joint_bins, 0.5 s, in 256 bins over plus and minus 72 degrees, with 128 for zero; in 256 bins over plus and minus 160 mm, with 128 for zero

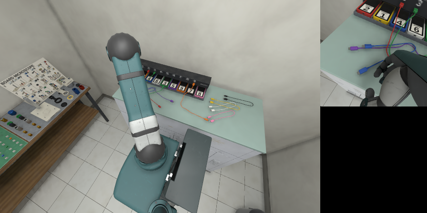R joints 48 35 122 -1 55, 416 -337 55, 37 32 -87, -3 -93 -36, 17, tips 17 24 106, 17 69 107, 6 43 74. Torso joints 863. Base. Head -66 55. Camera -31 107 784, 23 -52 -82, -91 -41 0

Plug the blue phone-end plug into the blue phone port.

126 135 105 175 185 23 128 133 127 128 123 126 128 128 126 128 128 128 128 128 128
